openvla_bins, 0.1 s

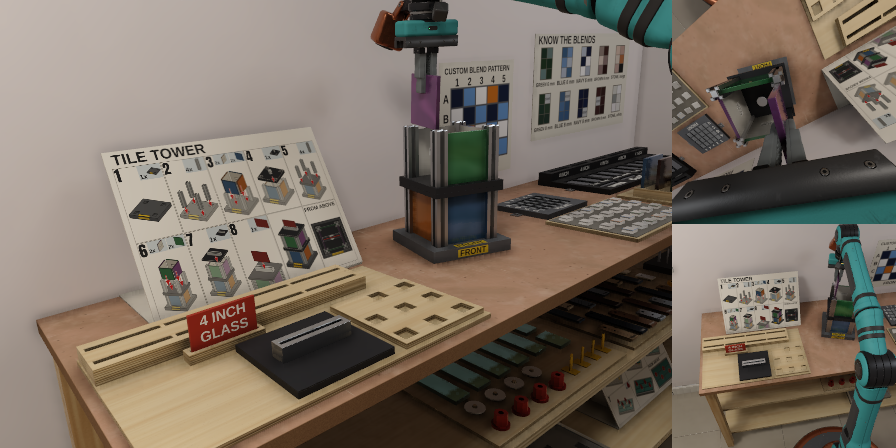R 173 -267 1052, 3 94 33, -94 14 -32, 8. Base. Camera 371, -5 -96 -27

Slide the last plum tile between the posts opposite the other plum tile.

129 132 128 128 128 128 0 128 128 128
